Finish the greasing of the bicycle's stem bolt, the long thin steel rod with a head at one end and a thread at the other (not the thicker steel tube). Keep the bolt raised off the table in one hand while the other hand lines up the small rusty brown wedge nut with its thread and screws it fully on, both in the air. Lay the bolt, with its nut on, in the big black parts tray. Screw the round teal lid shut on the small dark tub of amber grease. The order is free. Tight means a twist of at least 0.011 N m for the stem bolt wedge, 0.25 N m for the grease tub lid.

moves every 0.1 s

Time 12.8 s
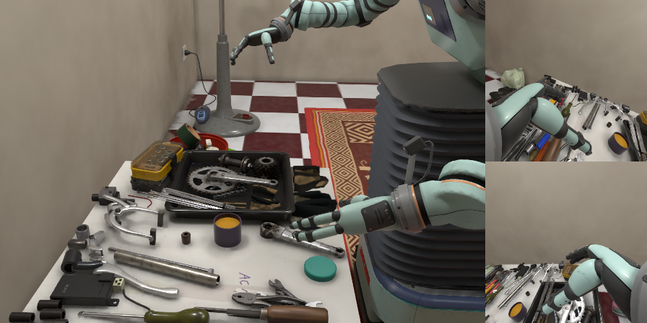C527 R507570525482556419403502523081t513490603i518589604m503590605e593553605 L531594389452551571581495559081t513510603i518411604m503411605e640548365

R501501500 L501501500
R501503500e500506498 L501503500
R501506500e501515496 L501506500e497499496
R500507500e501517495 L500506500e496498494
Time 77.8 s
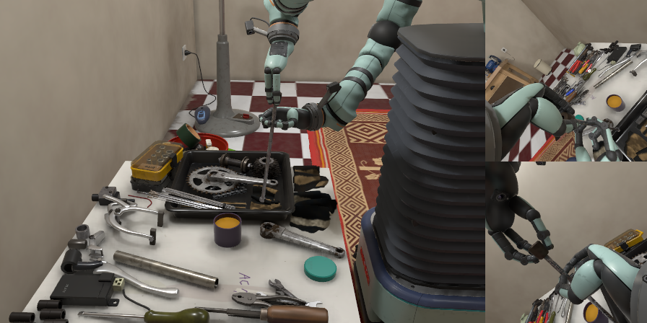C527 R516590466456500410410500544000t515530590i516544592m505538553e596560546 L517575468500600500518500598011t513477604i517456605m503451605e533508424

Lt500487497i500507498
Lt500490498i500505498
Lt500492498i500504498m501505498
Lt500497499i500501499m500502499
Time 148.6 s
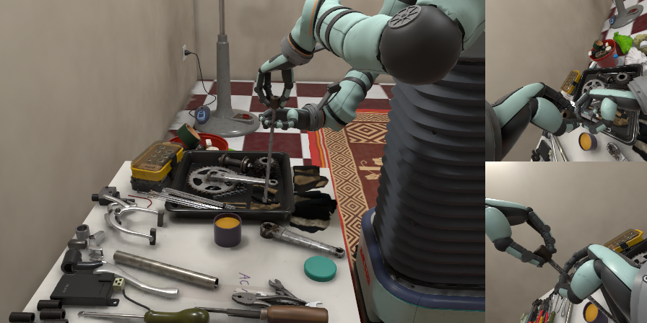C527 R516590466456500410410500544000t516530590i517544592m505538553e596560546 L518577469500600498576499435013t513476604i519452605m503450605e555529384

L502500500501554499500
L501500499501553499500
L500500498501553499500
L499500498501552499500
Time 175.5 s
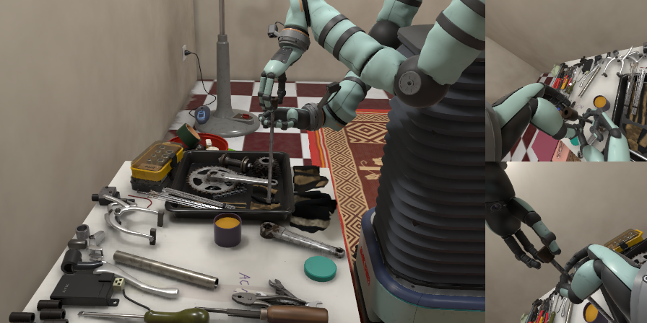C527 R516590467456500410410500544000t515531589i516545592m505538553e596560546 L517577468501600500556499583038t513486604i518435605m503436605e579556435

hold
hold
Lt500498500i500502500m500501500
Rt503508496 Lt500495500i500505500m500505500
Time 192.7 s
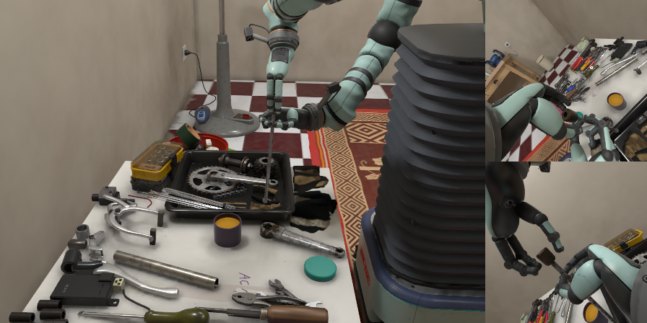C527 R516590466456500410410500544000t515529590i516544592m505537553e596560546 L518578468500600499504501600038t513486604i518435606m504435606e534511425

L501500499500459500500
L501500499500451500500
L502500500500448500500
L502500500500447500500
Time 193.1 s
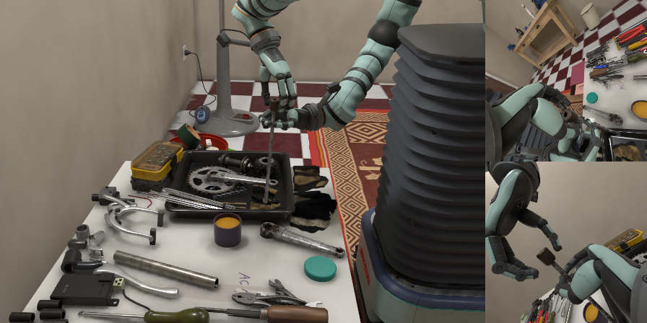C527 R516590467456500410410500544000t515529590i516544592m505537553e596560546 L518578468500600499435501576039t513486604i518435606m504435606e533507428

L502500500500447500500
L502501500501448500500
L501501500501447500500
L501500500500447500500
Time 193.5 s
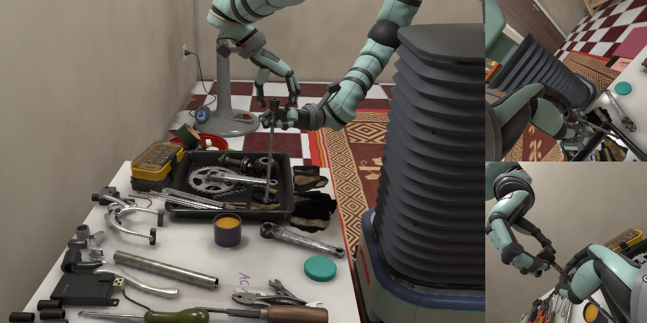C527 R516590467456500410410500544000t515529590i516544592m505538553e596560546 L518578468500600499400500504039t513486604i518435606m504435606e533508420

L502501500500447500500
L501501500501447501500e506501455
L501501500501447501500
L501500500501447500500
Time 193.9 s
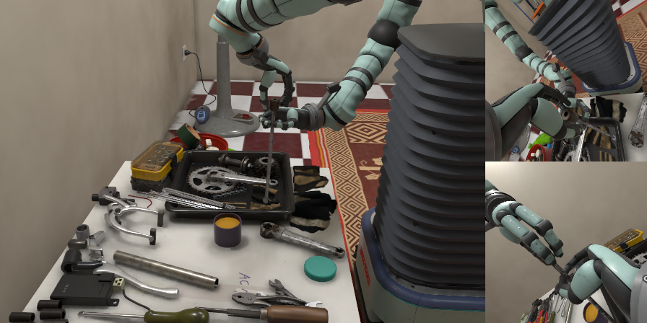C527 R516590466456500410410500544000t515529590i516544592m505537553e596560546 L518578469500600498428499430039t513486604i518435606m504435606e535508401

L501500500501447500500e511493459
L500501499500447501500
L500501500501453502500
L501500500501459501500
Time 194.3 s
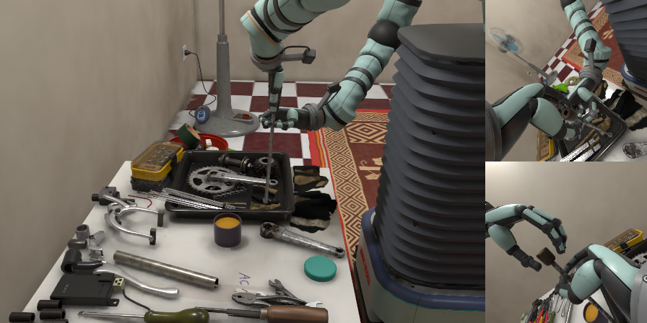C527 R516590466456500410410500544000t515529590i516544592m505538553e596560546 L518578469500600498496498400039t513486604i518435606m504435606e539503387

L503500501501462500500e505494488
L504500502501461500500e517526483
L502500501501458501500e523544484
L499501499500453502500
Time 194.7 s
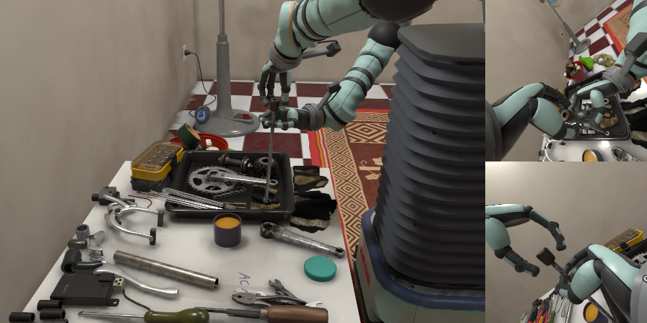C527 R516590466456500410410500544000t515529590i516544592m505537553e596560546 L518578469502600499555498416039t513486604i518435606m504435606e545510381

L499500500500448502500
L499499500500446502500
L499500500499446502500
L500500500498446502500e511540538
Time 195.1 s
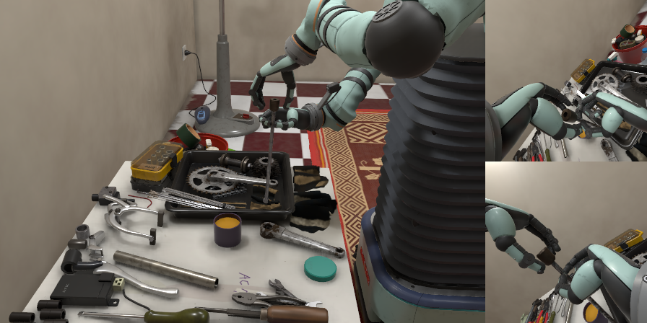C527 R516590466456500410410500544000t515529590i516544592m505537553e596560546 L517578469502600501598498483039t513486604i518435606m504435606e551529388

L500500499498447502500
L501500500498447502500
L501499501499447502500e548556569
L500499500499451501500e563550581
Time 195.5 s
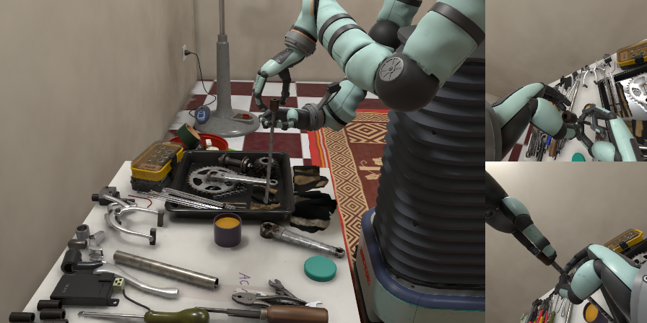C527 R516590466456500410410500544000t515529590i516544592m505537553e596560546 L517577469500600502581499558039t513486604i518435606m504435606e564549412

L502502497498457500500
L504503497497471500500
L503503499
L502502499498498501500
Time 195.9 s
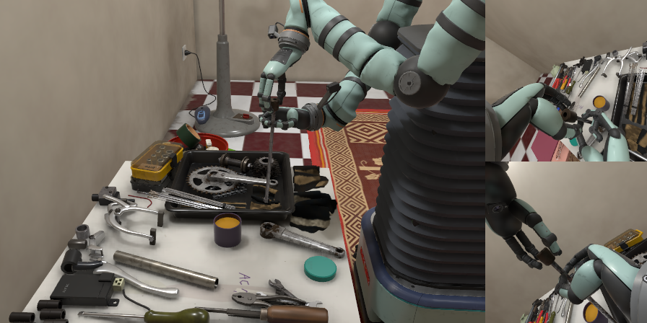C527 R516590467456500410410500544000t515529590i516544592m505538553e596560546 L517578468500600500556499583039t513486604i518435606m504435606e578556434

hold
Lt500499500i500503499m500501499
Lt500495500i500507499m500506499
hold
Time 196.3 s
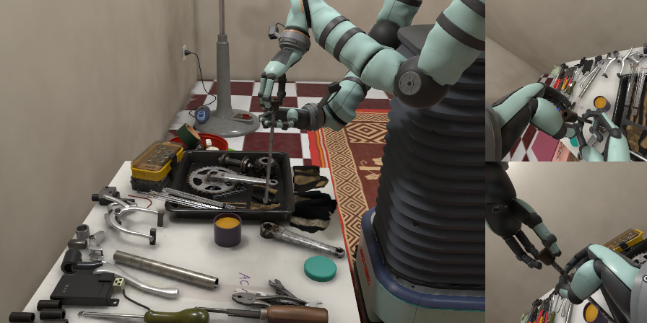C527 R516590467456500410410500544000t515529590i516544592m505538553e596560546 L517578468500600500556500583033t513484604i518439605m504438605e579556434

Lt500495500
L501501500t500496500i500504500m500504500
Lt500496500i500504500m500504500
Lm500504500
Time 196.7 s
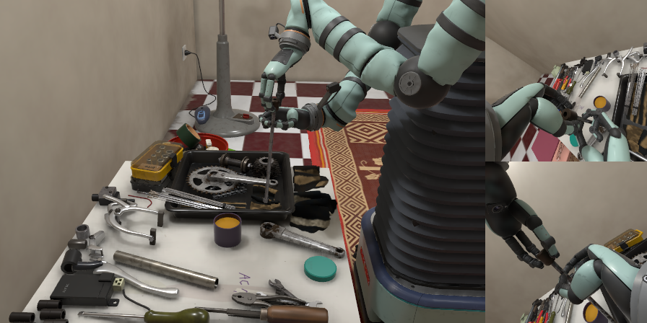C527 R516590467456500410410500544000t515529590i516544592m505537553e596560546 L517578468500600500556500583023t513479604i518444605m504444605e579556434

Lt500496500i500504500m500504500
Lt500496500i500504500m500504500
Li500504500m500504500
Lt500501500i500499500m500504500
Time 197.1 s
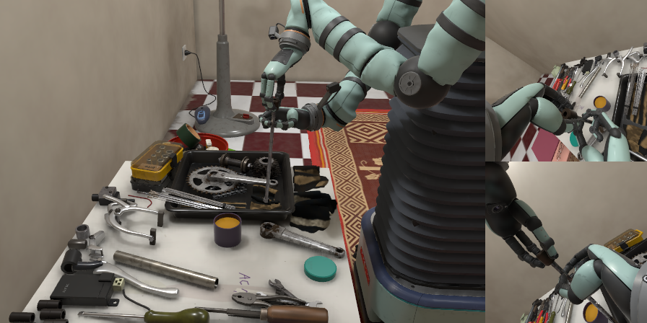C527 R516590467456500410410500544000t515529590i516544592m505538553e596560546 L517578468500600500556500583017t513477605i518447605m504448605e579556434

Lm500504500
Lt500495499i500503499m499500500
Lt500488497i499507498m500501499
hold
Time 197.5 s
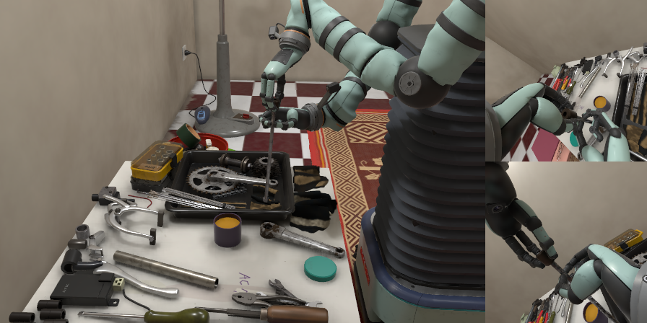C527 R516590467456500410410500544000t515529590i516544592m505538553e596560546 L517578468500600500557500583015t513475604i518448605m503448605e579556434

Lt500492498i500505499
Lt501491498i500506499m500503499
L501501499t501490497i500507498m500504498
hold
